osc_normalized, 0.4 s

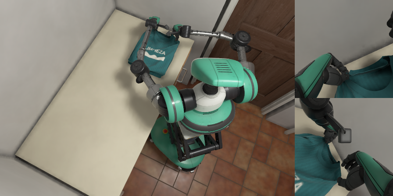R 578 -27 948, 4 0 -100, 99 -13 4, 34, tips 15 22 124, 21 71 125, 4 72 125, -13 72 121, -28 74 110. L 724 67 893, 9 -4 -99, -86 50 -10, 0, tips 16 -38 125, 21 -51 126, 8 -52 126, -12 -47 122, -27 -49 109. Base. Camera -258 438 2187, 34 -11 -93, -28 -96 2

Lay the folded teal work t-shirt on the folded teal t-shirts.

[0.000, 0.000, 0.000, 0.000, 0.000, 0.000, 0.28, 0.000, 0.000, 0.000, 0.000, 0.000, 0.000, 0.000, 0.000, 0.000, 0.000, 0.000, 0.000, 0.000, 0.000, 0.000, 0.046, -0.021, -0.035, -0.008, -0.015, -0.002, 1.00, 0.000, 0.000, 0.000, 0.000, 0.000, 0.000, 0.000, 0.000, 0.000, 0.000, 0.000, 0.000, 0.000, 0.000, 0.000, 0.000, 0.000, 0.000]
